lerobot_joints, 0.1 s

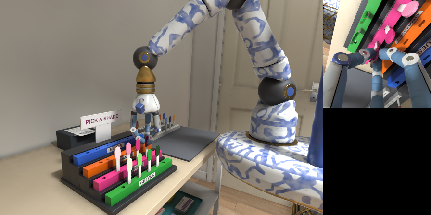R joints -48 27 -10 108 8 48 35, 388 287 112, -3 1 -100, 100 -4 -3, 5, tips 0 -12 147, 9 6 145, -8 5 145. Torso joints 516. Base. Camera 28 758 325, 53 -83 -18, -84 -55 3
{"j1.pos": -48.2, "j2.pos": 26.7, "j3.pos": -9.9, "j4.pos": 107.6, "j5.pos": 8.5, "j6.pos": 47.5, "j7.pos": 35.5, "grip.pos": 4, "thumb_x.pos": 0.0, "thumb_y.pos": -12.5, "thumb_z.pos": 146.5, "index_x.pos": 8.7, "index_y.pos": 5.5, "index_z.pos": 144.6, "middle_x.pos": -7.6, "middle_y.pos": 5.2, "middle_z.pos": 145.1, "t1.pos": 515.8, "forward.pos": 0.0, "left.pos": 0.0, "turn_left.pos": 0.0}

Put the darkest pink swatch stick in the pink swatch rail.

{"j1.pos": -48.3, "j2.pos": 26.0, "j3.pos": -10.0, "j4.pos": 107.3, "j5.pos": 8.3, "j6.pos": 48.3, "j7.pos": 35.7, "grip.pos": 17, "thumb_x.pos": 0.0, "thumb_y.pos": -24.5, "thumb_z.pos": 145.5, "index_x.pos": 19.7, "index_y.pos": 11.5, "index_z.pos": 145.6, "middle_x.pos": -19.6, "middle_y.pos": 11.2, "middle_z.pos": 145.1, "t1.pos": 515.9, "forward.pos": -0.1, "left.pos": 0.0, "turn_left.pos": 0.0}
